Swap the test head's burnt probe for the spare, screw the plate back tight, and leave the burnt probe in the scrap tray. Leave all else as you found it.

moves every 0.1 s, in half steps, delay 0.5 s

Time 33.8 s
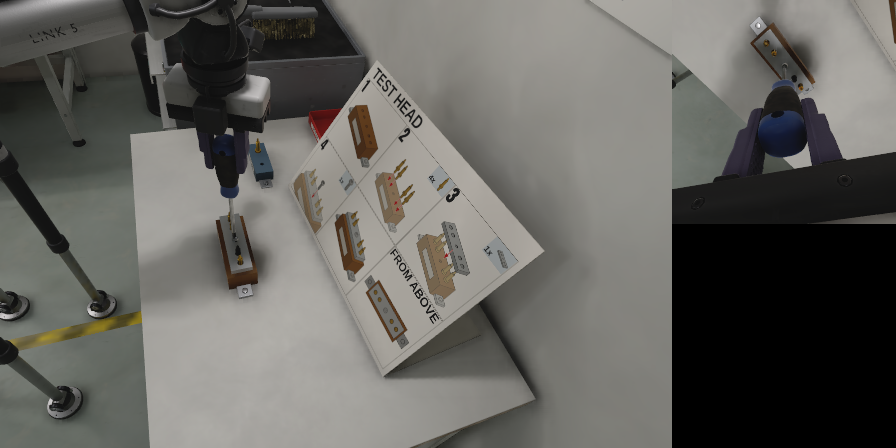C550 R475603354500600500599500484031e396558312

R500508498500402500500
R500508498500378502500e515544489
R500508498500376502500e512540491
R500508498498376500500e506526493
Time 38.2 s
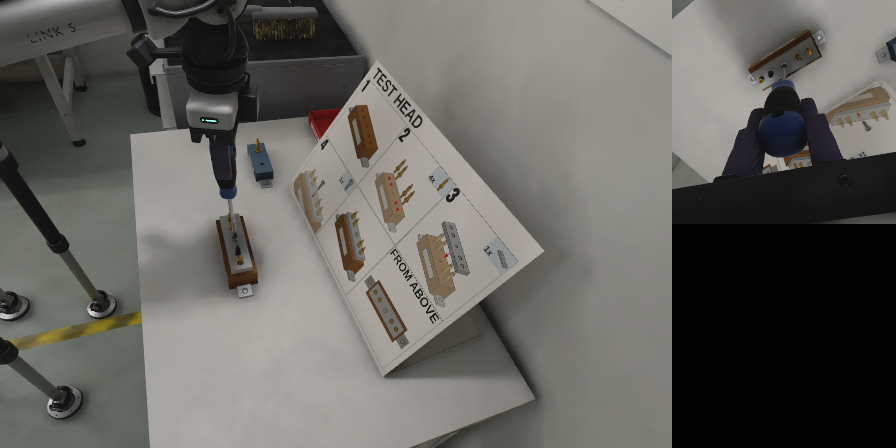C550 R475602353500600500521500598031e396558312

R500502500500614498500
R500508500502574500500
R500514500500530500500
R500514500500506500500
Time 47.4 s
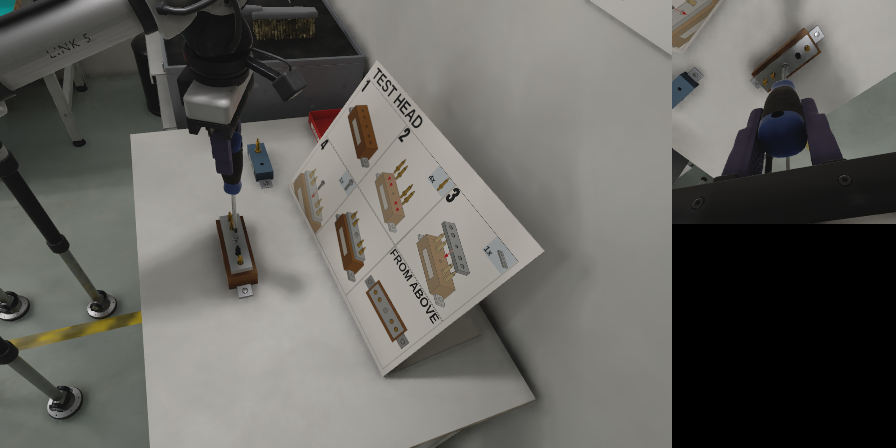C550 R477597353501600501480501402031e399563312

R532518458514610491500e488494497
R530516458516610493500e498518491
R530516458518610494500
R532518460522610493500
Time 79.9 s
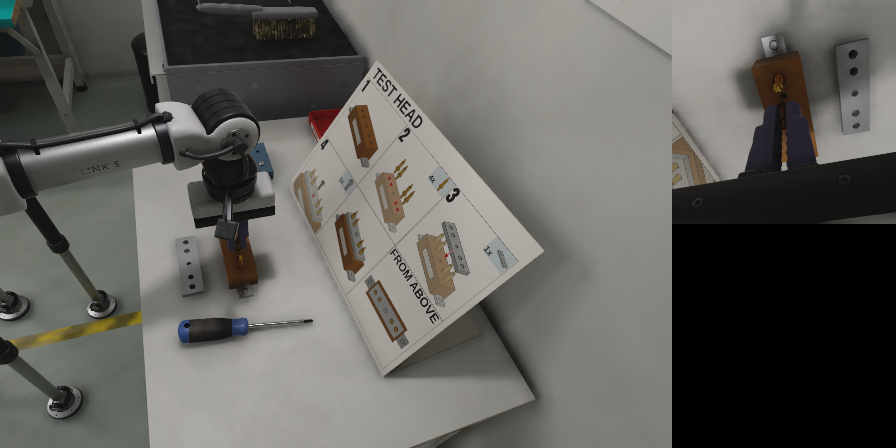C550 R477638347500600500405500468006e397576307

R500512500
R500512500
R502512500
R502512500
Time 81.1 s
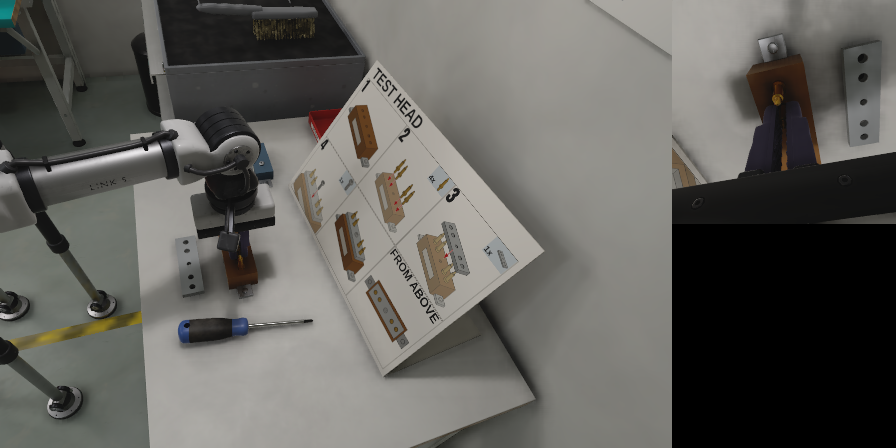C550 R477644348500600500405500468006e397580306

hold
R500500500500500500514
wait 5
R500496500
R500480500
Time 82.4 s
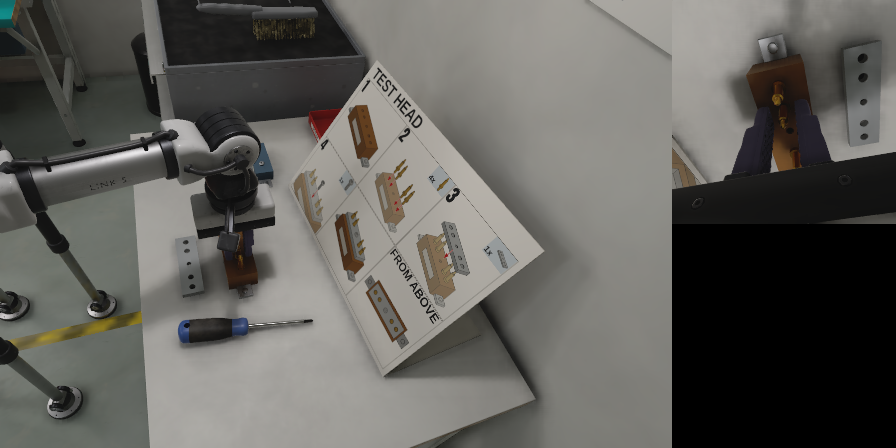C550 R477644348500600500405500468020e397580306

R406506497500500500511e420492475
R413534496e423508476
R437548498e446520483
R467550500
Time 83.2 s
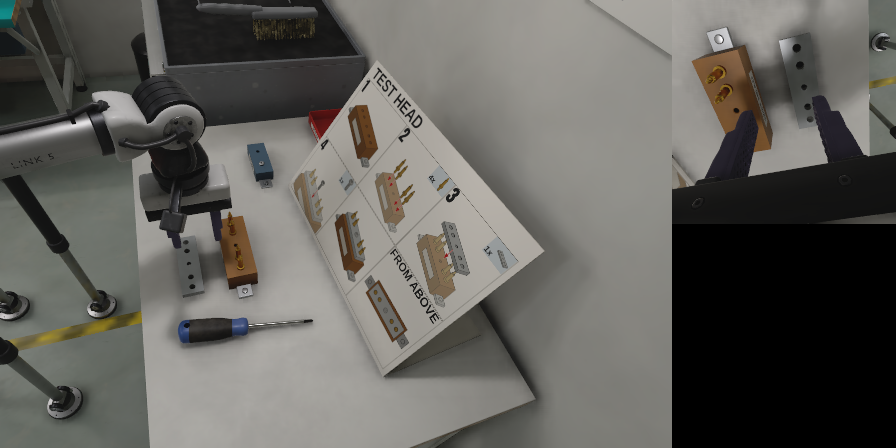C550 R459639347500600500405500468049e380577301

R500502500
R502512500
R502524500
R500536498
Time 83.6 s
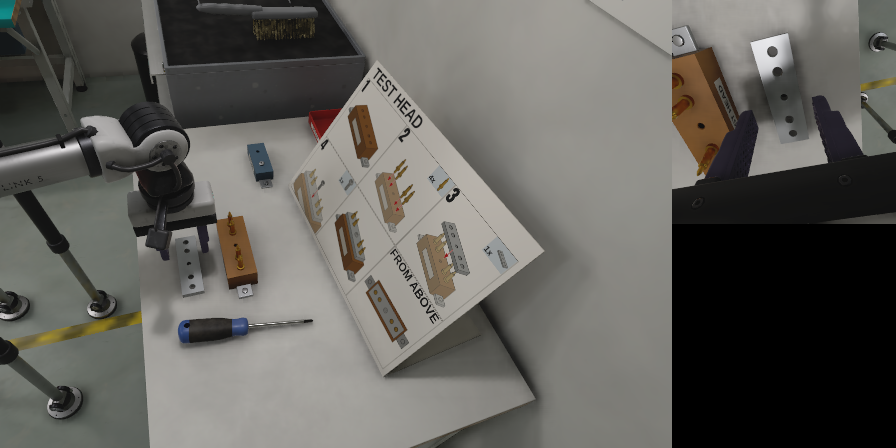C550 R456645347500600500405500468049e379580301

R500540498
R500534500e502514499
R500524502e506506501
R500512500
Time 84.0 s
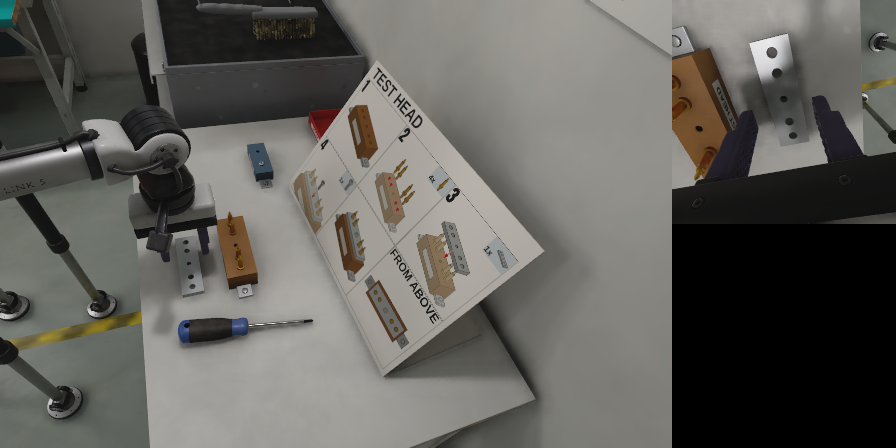C550 R456648347500600500405500468049e379581300

hold
hold
R500500500500500500460
R500500500500500500460
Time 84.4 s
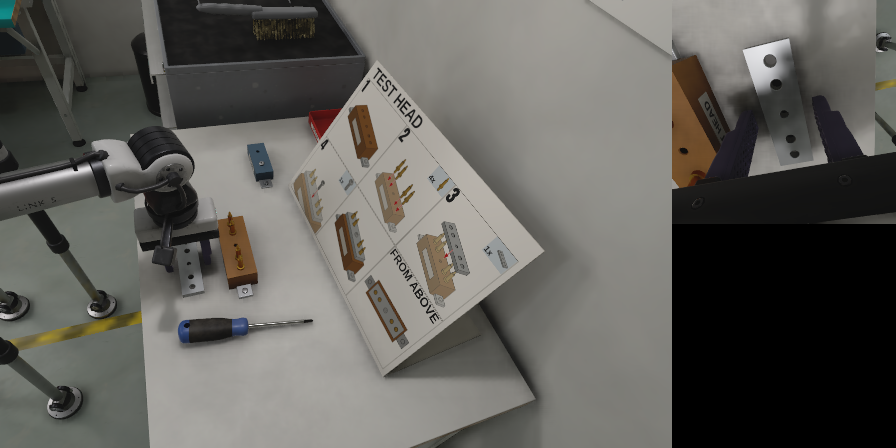C550 R456655347500600500405500468049e380584300

R500500500500500500460
hold
hold
R500500500500500500466
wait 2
R500484500
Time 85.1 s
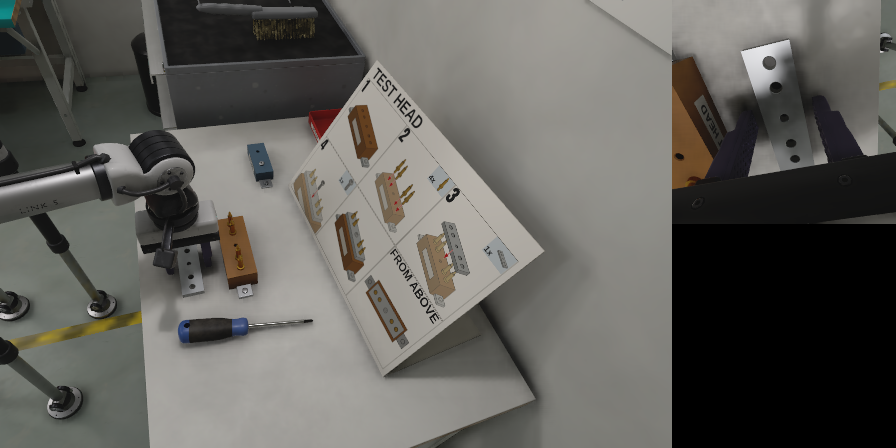C550 R456655347500600500405500468041e380584300

R500464500
R500436500
R500418502e493456504
R503406503e498450508
R513408505e508454510
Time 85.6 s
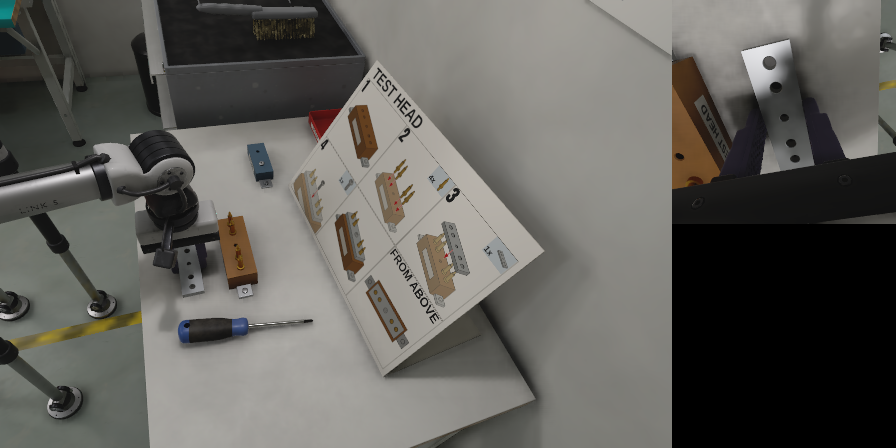C550 R456654347500600500405500468033e380584300

R545438517e545472517
R578472528e578486525
R589502533e592500530
R576518526e574508526
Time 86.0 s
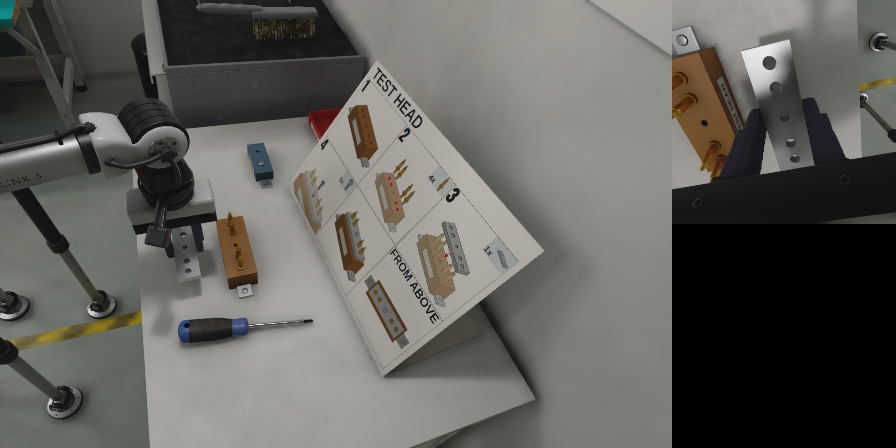C550 R456639347500600500405500468033e379576301

R544528514
R517530506
R502522500
hold
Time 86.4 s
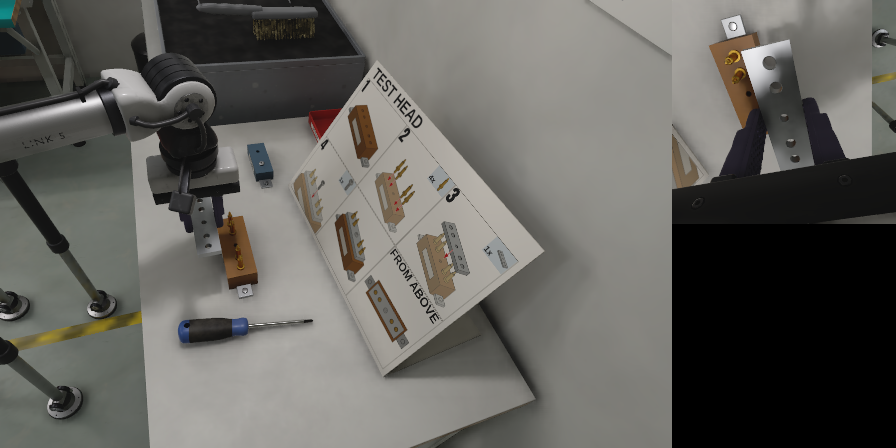C550 R469631352499600500405499468033e392572306

hold
hold
R500502500
R500506498
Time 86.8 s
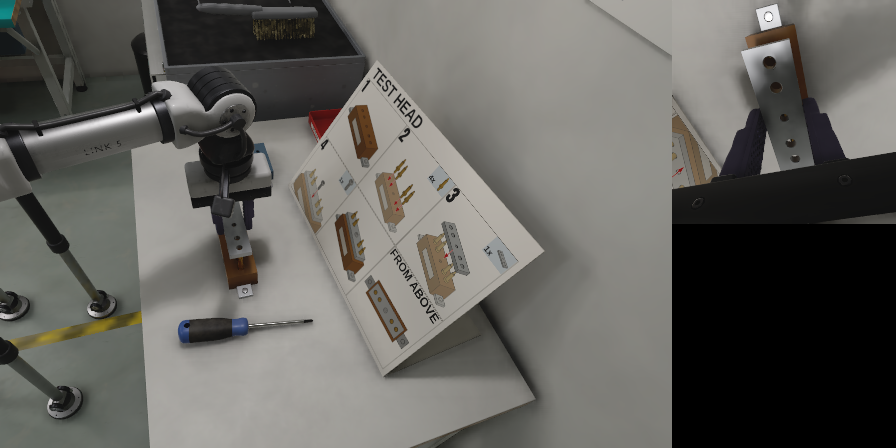C550 R475636354500600500405500468033e398575307

R500510498
R500510500
R500510500
R500510500
R500510500
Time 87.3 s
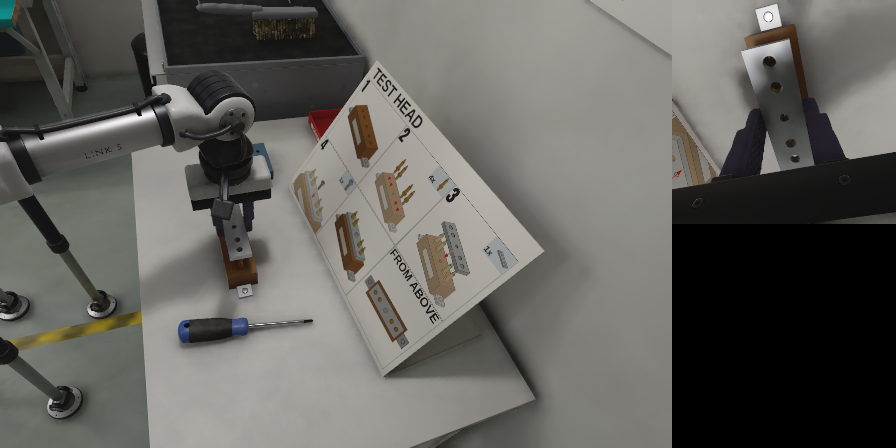C550 R475637354500600500405500468033e398576307

R500510500
R500510500
R500512500
R500512500
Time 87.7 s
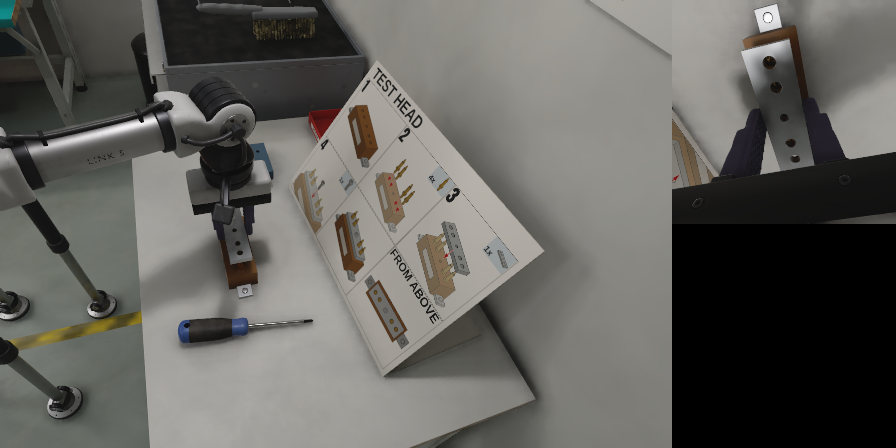C550 R475639353500600500405500468033e398577307

R500510500
R500510500
R500510500e500498500
R500510500
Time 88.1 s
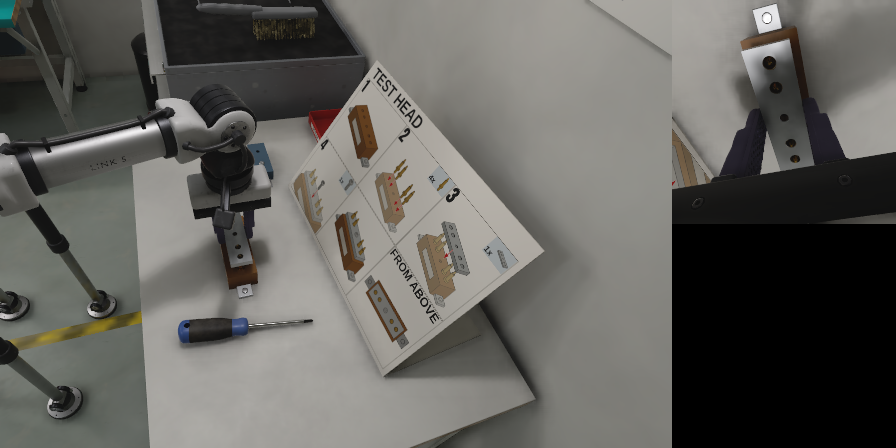C550 R475641353500600500405500468033e398578307

R500510500
R500512500
R500510500
R500500500
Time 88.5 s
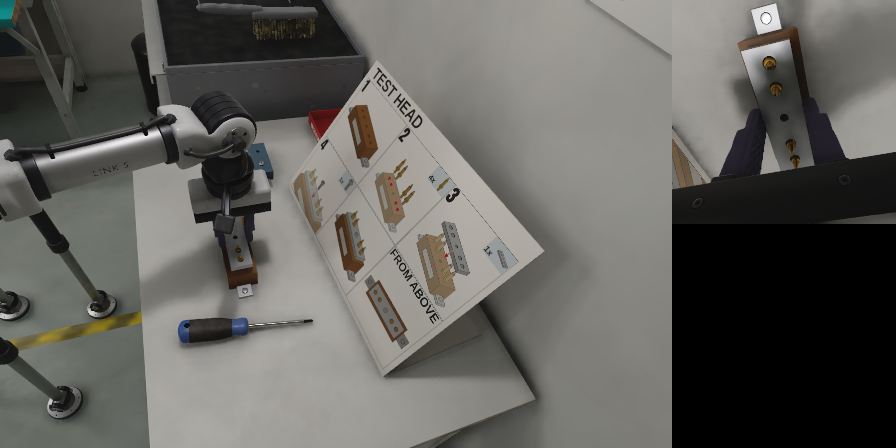C550 R475644353500600500405500468033e398579307

hold
hold
hold
hold
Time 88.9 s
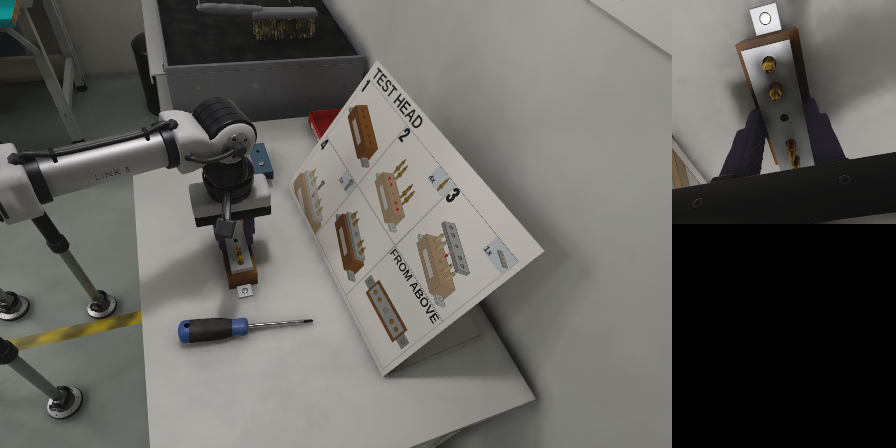C550 R475645353500600500405500468033e398580307

hold
R500500500500500500510
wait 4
R500486500
R500470500
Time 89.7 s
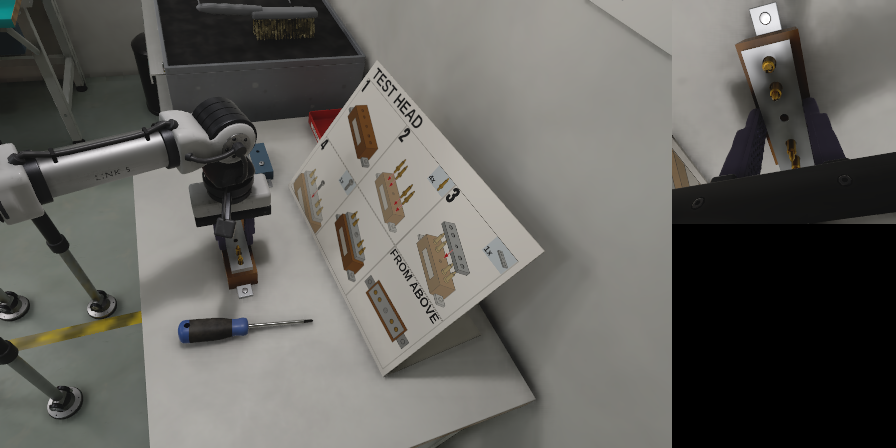C550 R475645353500600500405500468039e398580307

R499448504
R500438508500500500496
R503448540e517470514
R506472578500500500491e541476526
R510494607e561484537
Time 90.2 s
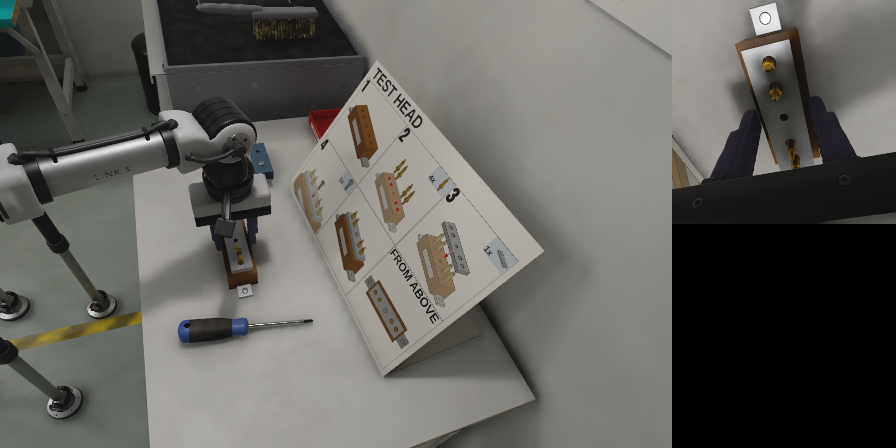C550 R475643353500600500405500468043e398579307

R510504613500500500486e565492540
R508508615e569496547
R508508615502500500495e570500551
R509508617e571498558
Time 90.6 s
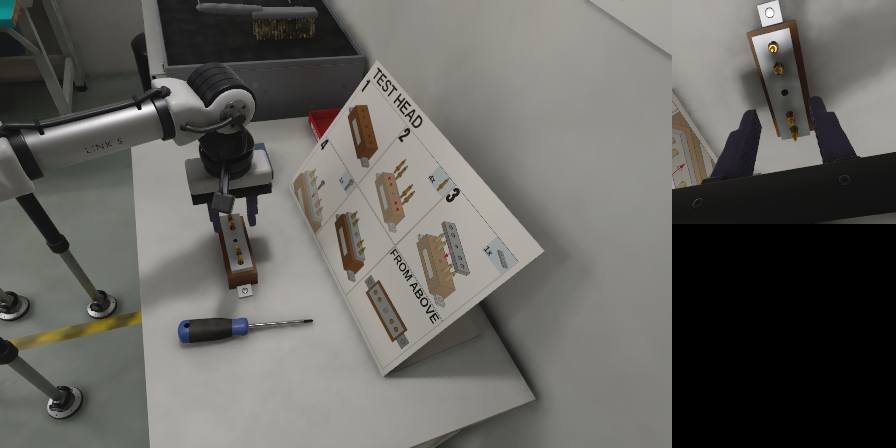C550 R475633359500600500405500468043e402573310

R510508615e569498564
R507518600e559504557
R506530578
R504538546
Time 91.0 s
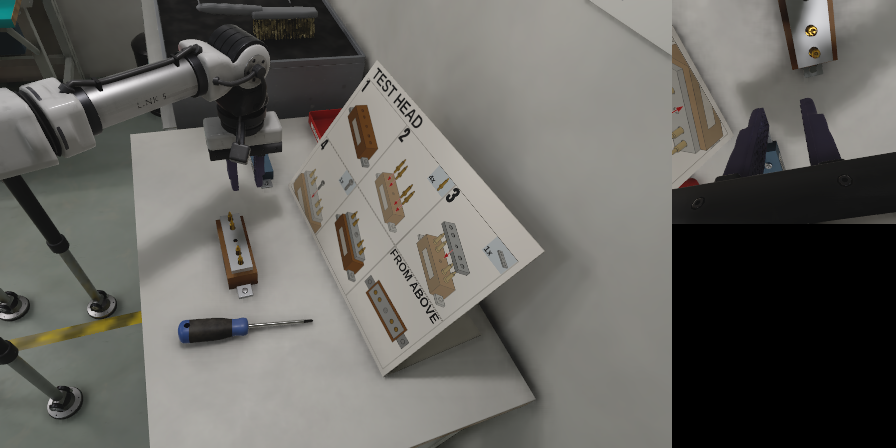C550 R477634382500600499405500468024e416572319

R502536519500500498497
R500524502
hold
hold
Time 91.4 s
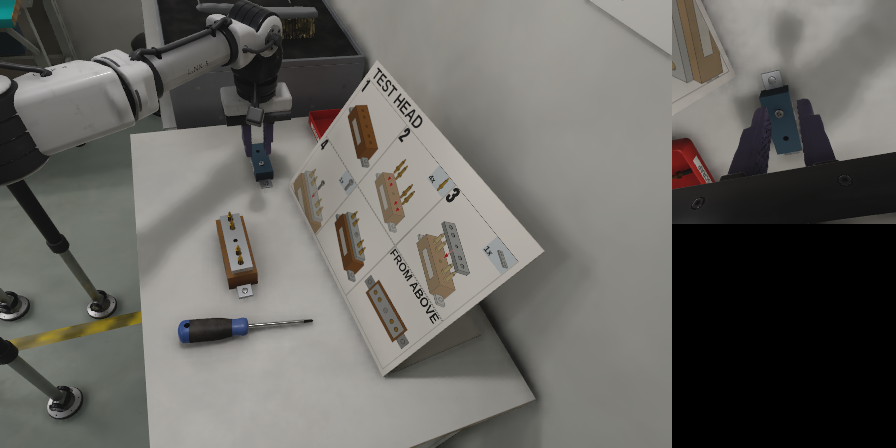C550 R479637403500600500405500468024e429573331

R500500500
hold
hold
R500516500
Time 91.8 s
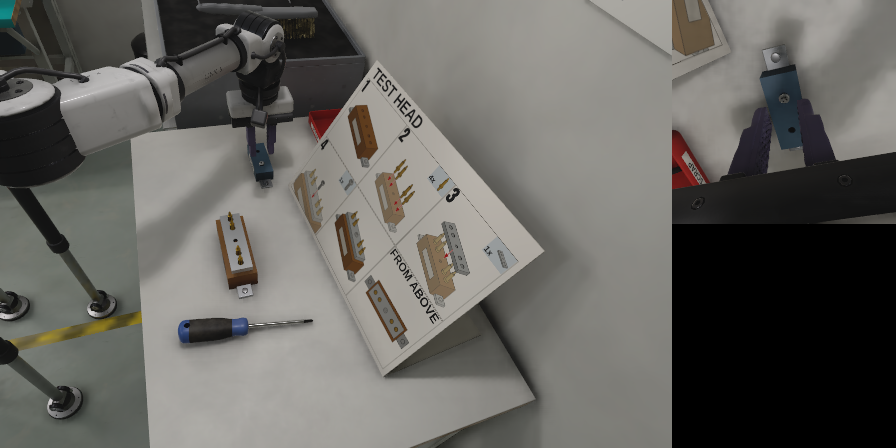C550 R480643407500600500405500468024e430576332

R500530500
R500536500e504514501
R500530500e502508500
R500518500
hold
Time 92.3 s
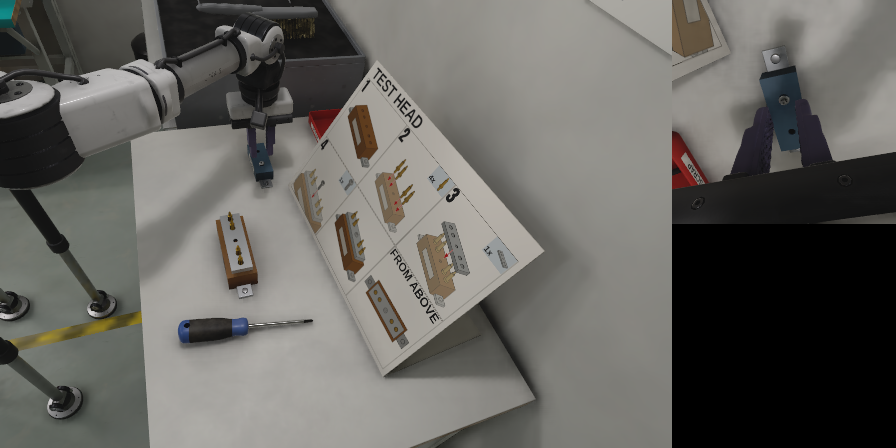C550 R480643407501600500405500468021e431577332

hold
R500500500500500500478
hold
hold
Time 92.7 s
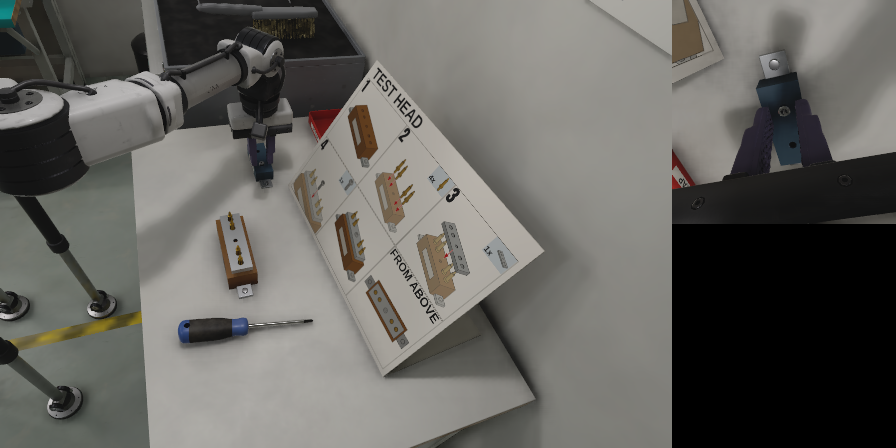C550 R479649407500600500405500468021e431579332

hold
hold
hold
hold
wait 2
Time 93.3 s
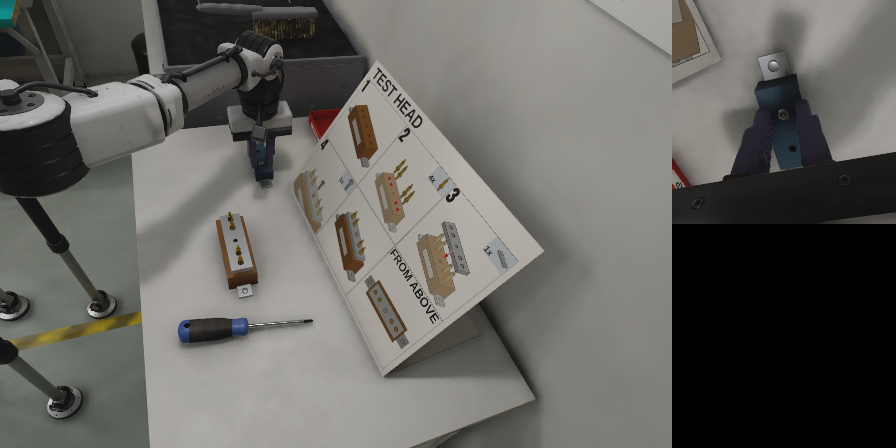C550 R479650407500600500405500468010e431579332

hold
R500488500
R500474500
R500454500
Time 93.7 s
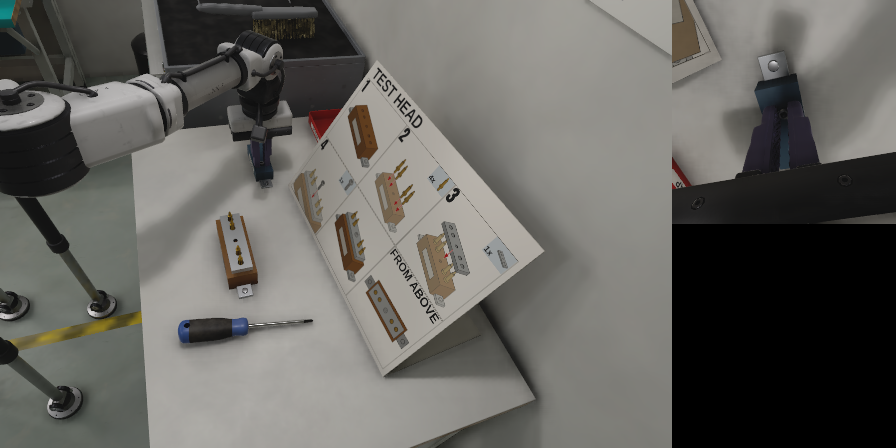C550 R479650407500600500405500468009e431579332

R500440498
R500426490500494500500e486460497
R497422477500484502500
R495438443500460502500
R494466412500438502500e449504445
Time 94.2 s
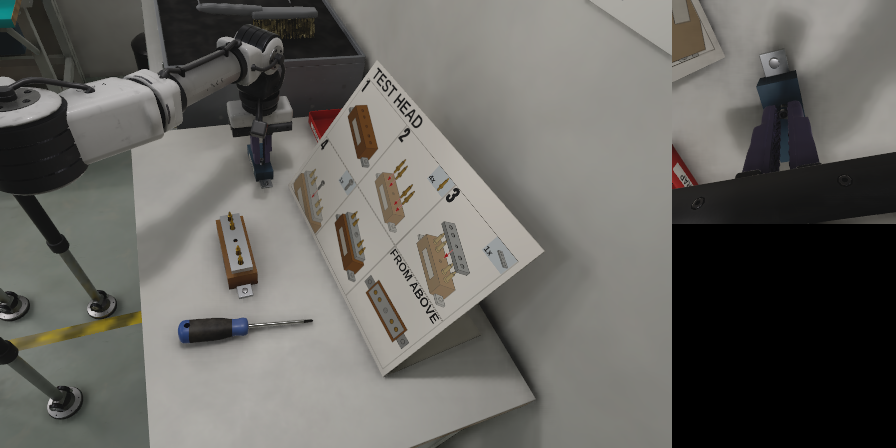C550 R479645407500600500405500468009e431577332

R493488391500424500500e437516434
R490496385498420500500e435518437
R490498385498420500500e434524441
R490500385498418501500e436526448
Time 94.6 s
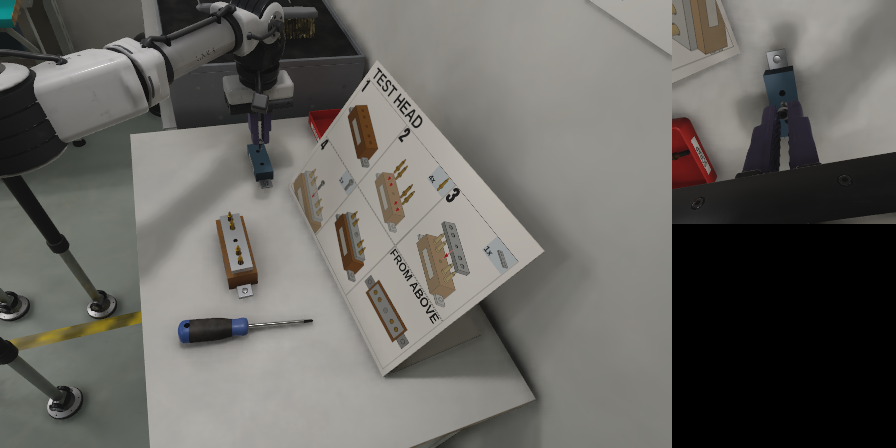C550 R479630402500600500410500455009e426571329

R490500385498418501500e437524454
R491502389498422501500e441522462
R494516410500436500500e452524470
R496534437500454500500e470530481
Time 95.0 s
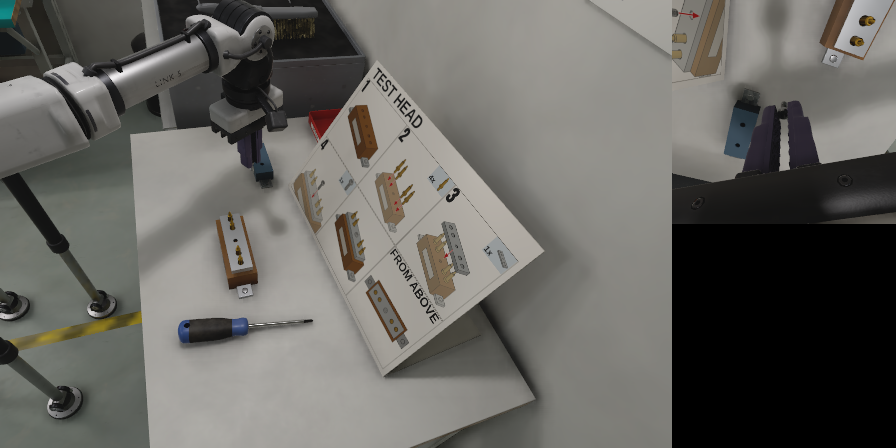C550 R477628379500600500447500415009e413575316

R497540469498476500500e482528488
R498536489e493520494
R500520500
hold
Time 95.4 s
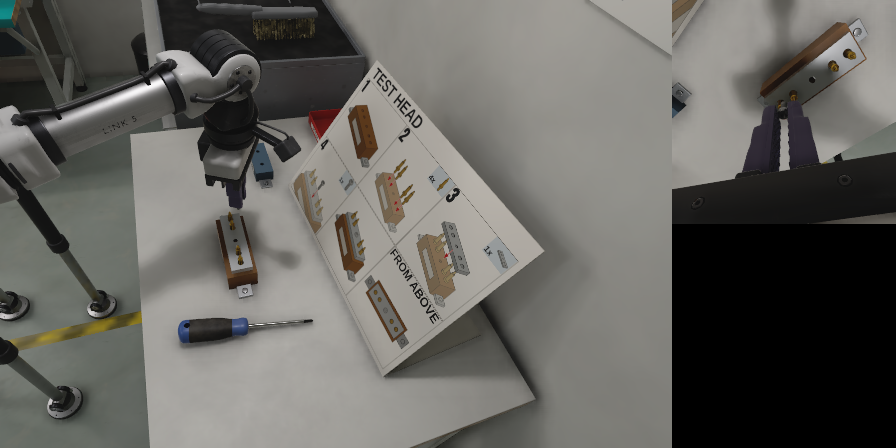C550 R475629357500600500497500400009e401580308

hold
hold
R500502502
R500508502
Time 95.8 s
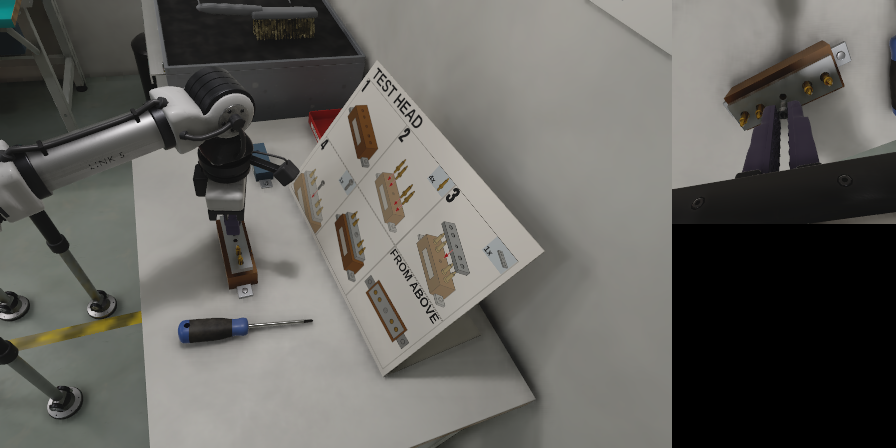C550 R475636353500600500508500400009e399584306

R500512500
R500512500
R500510500
R500512500
R500512500
R500512500
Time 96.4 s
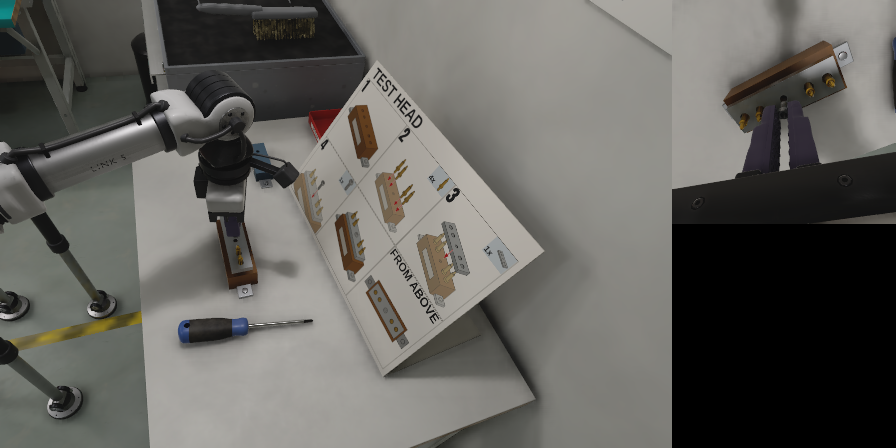C550 R475637354500600500508500400009e399585306

R500510500
R500512500
R500512500
R500510500
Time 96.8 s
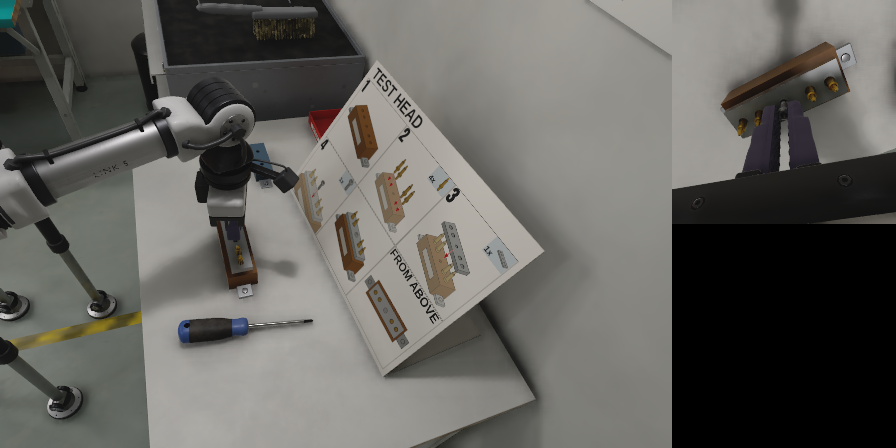C550 R475639354500600500508500400009e399586306

R500500500500500500500
hold
hold
hold
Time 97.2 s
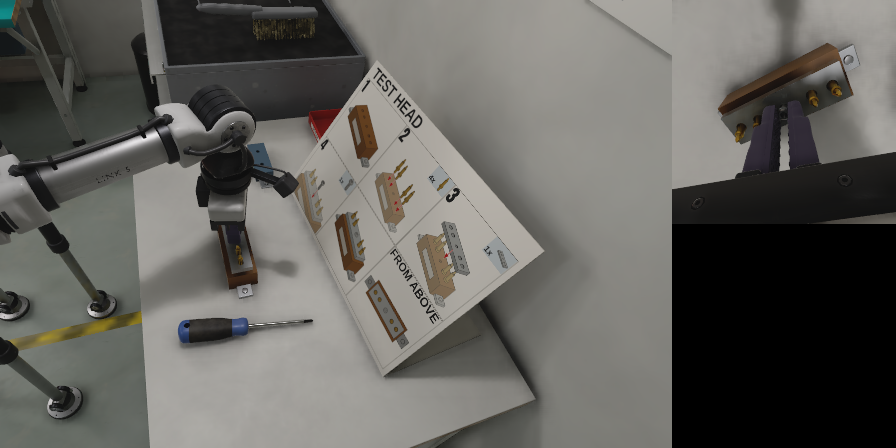C550 R475642353500600499508499400009e399587306

hold
hold
R500502502502534500500
R500504502502570500500e500498500
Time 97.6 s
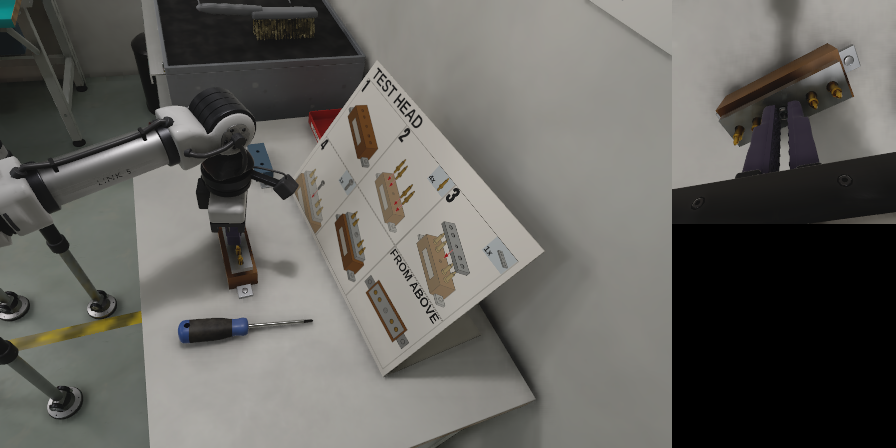C550 R475642353500600499508499400009e399588306

R500504502502588500500
R500504502500588500500
R500504502500588500500e498492500
R500504502502588499500
R500504502502590499500
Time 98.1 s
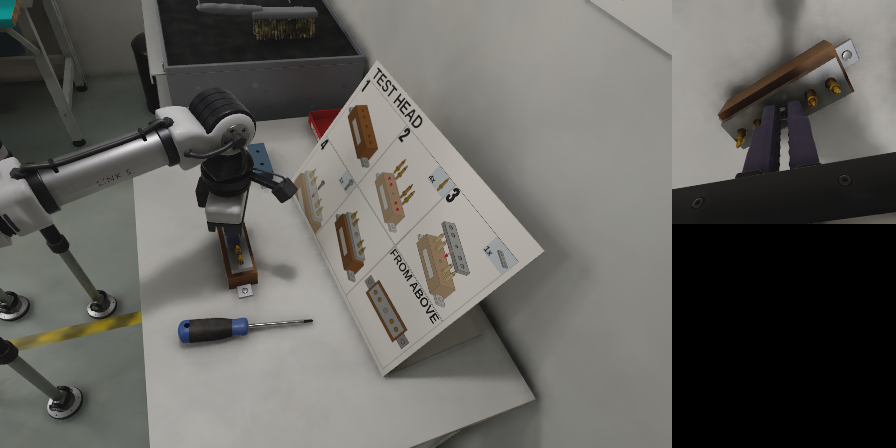C550 R475642353500600500485500401009e399588306

R501504502502590500500e500496500
R501504502502588500500
R501504502500582500500e498490500
R501504502500554500500
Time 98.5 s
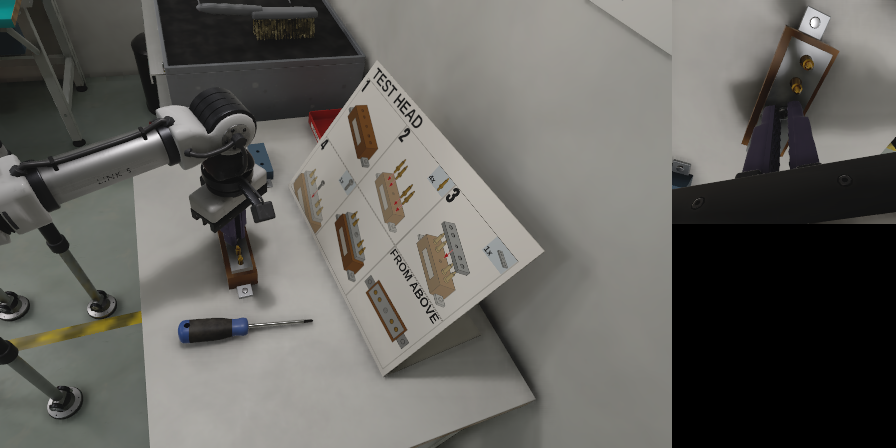C550 R475642353500600500430500429009e399586306

hold
hold
hold
R500500500500500500500
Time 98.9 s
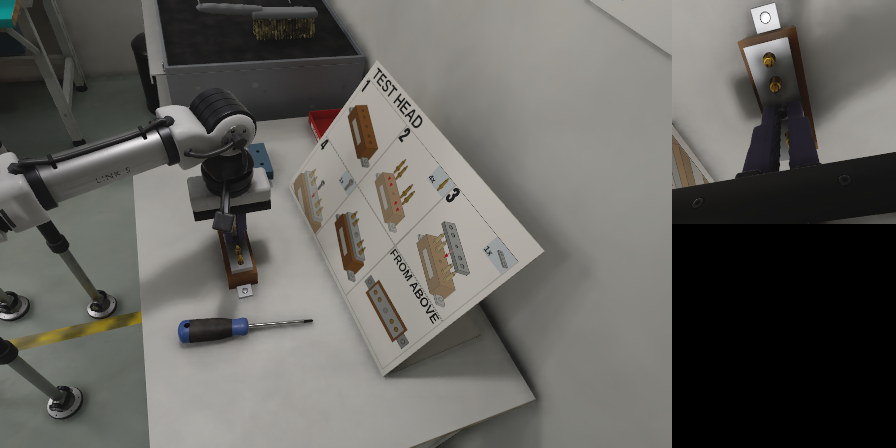C550 R475642354500600500402500482009e399585306

hold
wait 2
R500500500500500500510
R500500500500500500509
hold
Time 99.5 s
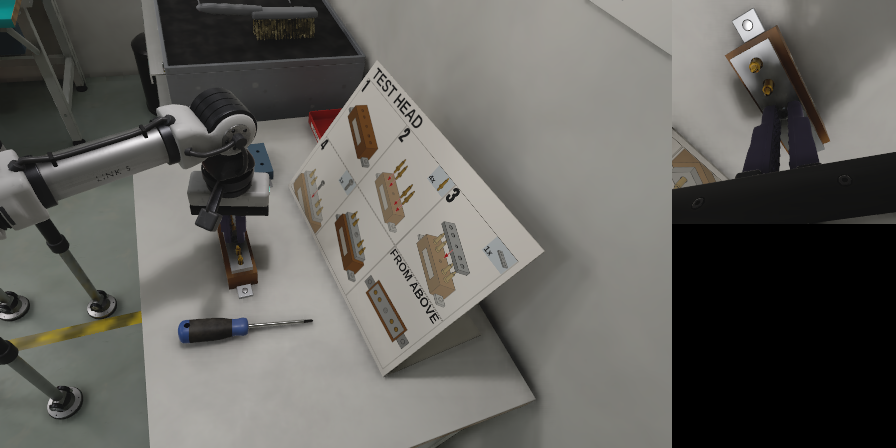C550 R475642354500600500400500492009e399584306

hold
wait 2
R500494500
R501478502
R498460500500504498500
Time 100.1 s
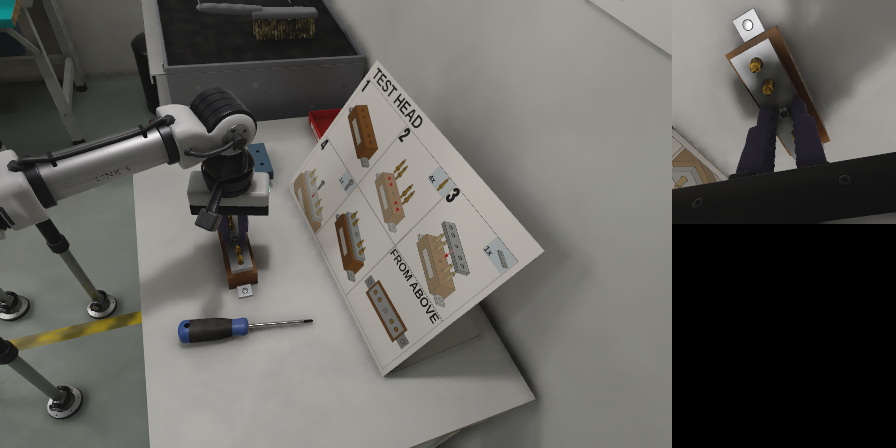C550 R475642353500600500400500492018e399584306

R494442490501512494500
R484442472505528489507e454474485
R472464444509556478500e407492468
R461490423515576471513e372520460
R457502414522584468500e354540464
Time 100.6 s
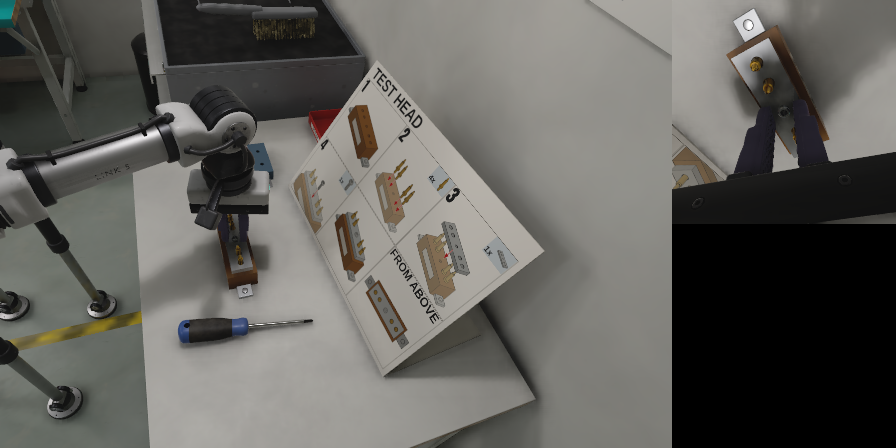C550 R475639354500600500400500492018e398583306

R455504413528584470510e354552476
R455504413534584469500e356560491
R454504415538582470506
R454506415543578473500e371574517
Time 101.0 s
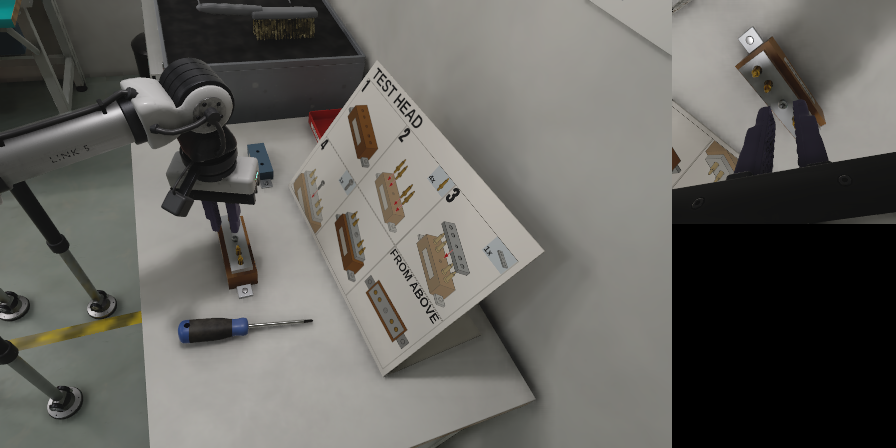C550 R471630346512599502403511520019e381582301

R464514424542570477500e392574524
R486538445535552482500e437568522
R509556469521532489500
R519554488509514496500
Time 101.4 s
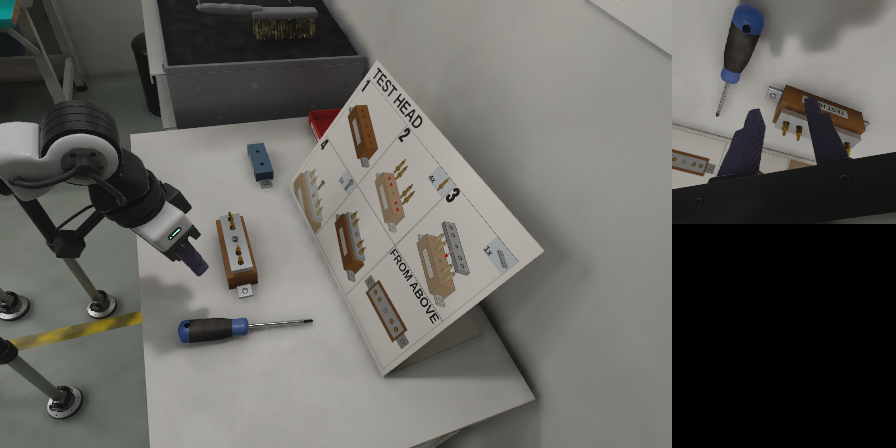C550 R462631329537593508436519574042e352594298

R517534498
R508516502500500500500
hold
hold
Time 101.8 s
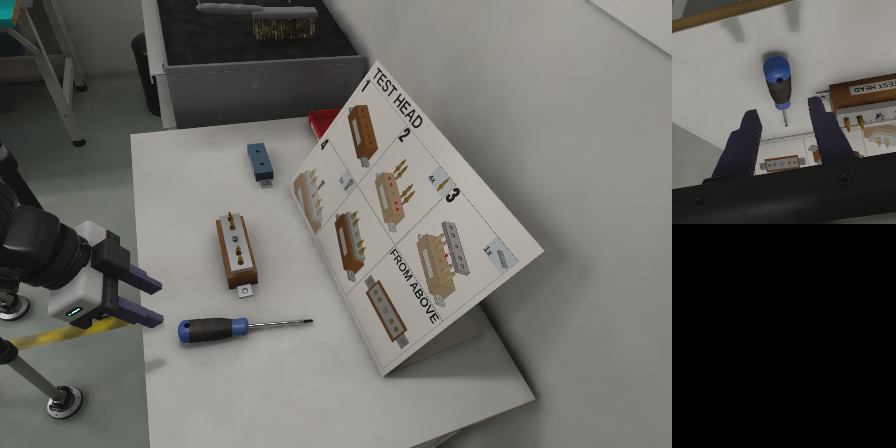C550 R457636315555583512477502597042e336608303

hold
R509510506
R518520510500502500500
R528532513
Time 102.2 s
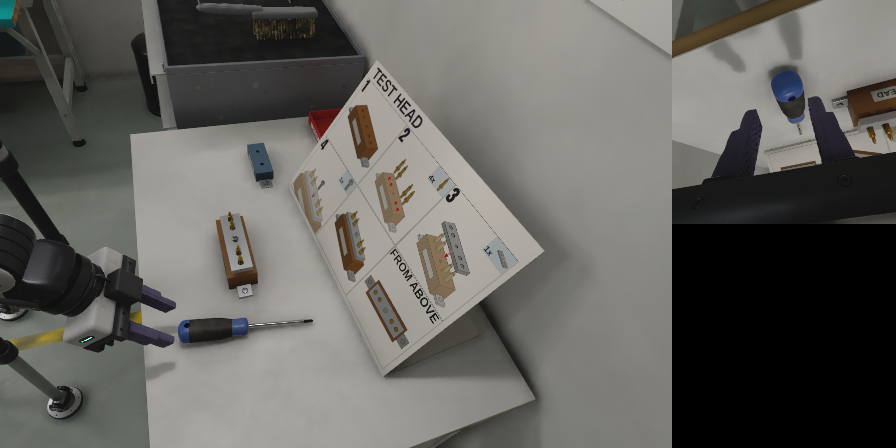C550 R459642315556582511480500598042e338611303

R530538511500502500500
R529540509
R525536506e523512499
R519526505
R512518503
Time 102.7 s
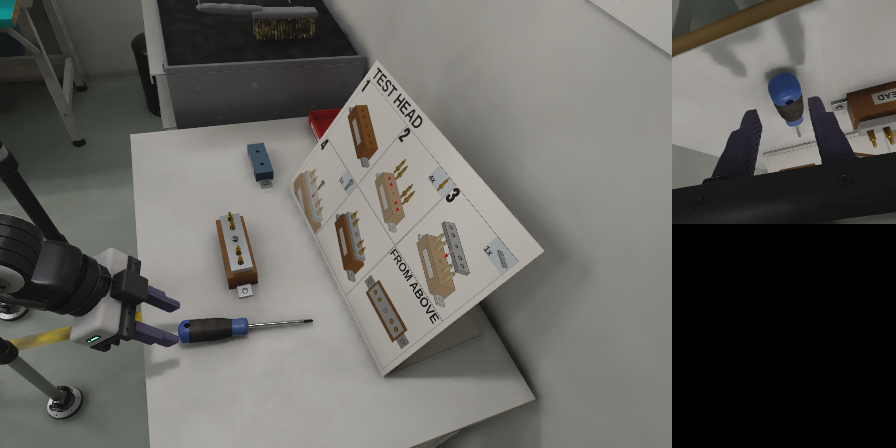C550 R462645316556582511481500598042e341613302

R506508501
hold
hold
R500500498500500500460
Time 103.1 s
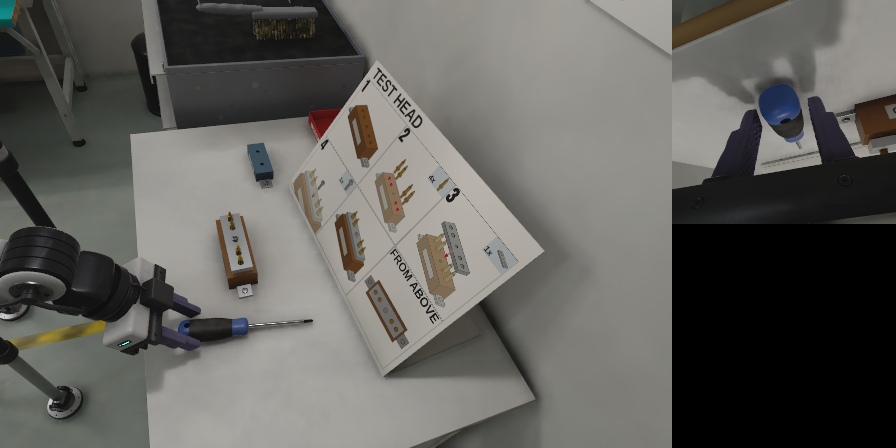C550 R467652318556582511482500598042e346615302

R500500500500500500460
R500500500500500500460
hold
R500500500500500500467
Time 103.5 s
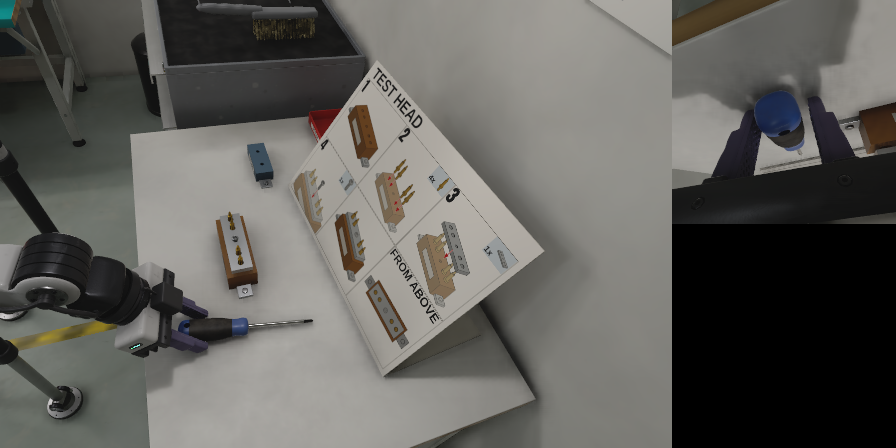C550 R468654318556582511482500598042e346616302

hold
hold
hold
hold
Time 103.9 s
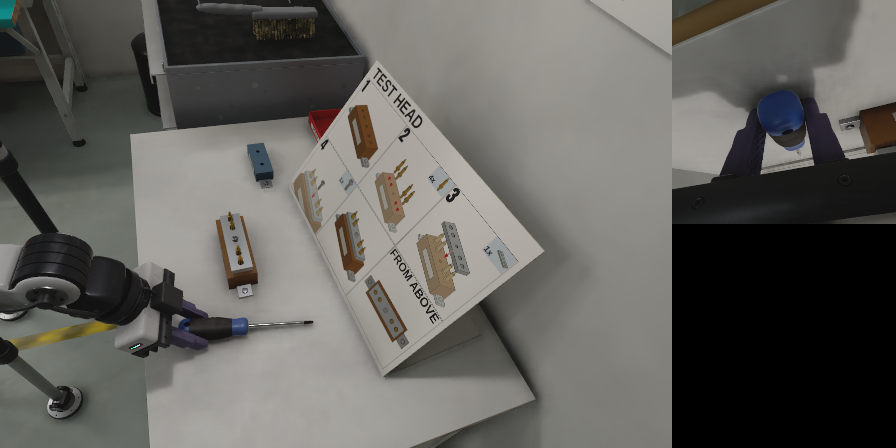C550 R469654318556582511482500598032e346616302

hold
R505486495498496508500
R511468490494490515500
R521444482492482527500
R526424475489476537500
R534410469483468545500e626378490
R539406464477462552500e643370511
R545406459470458557500
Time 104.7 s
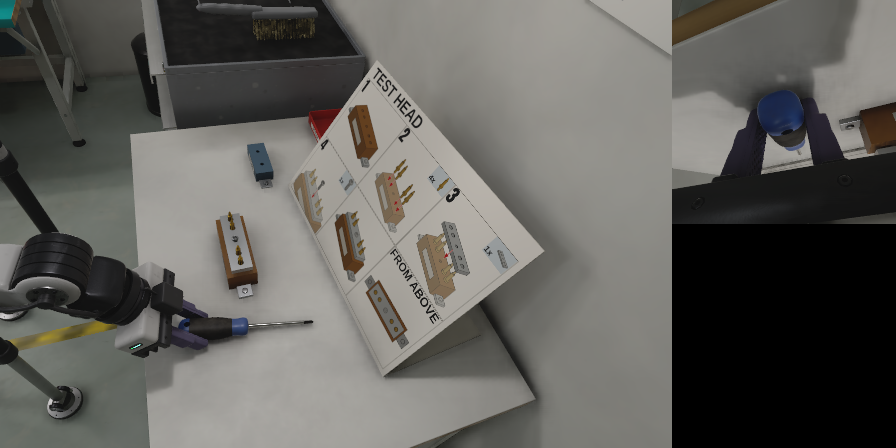C550 R469652317553584511480500598032e350612301

R550410454464454559500
R553416451455452559500
R552426446450452556500
R550448446445454551500
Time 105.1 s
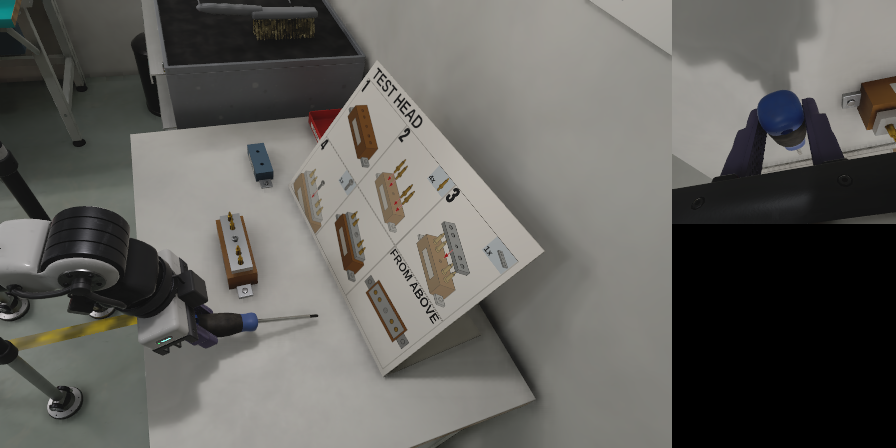C550 R475637311526596510461501592032e375589299

R547468447445456543500
R538490460455466533500
R525506473470476522500
R513518487483488510500e515506514
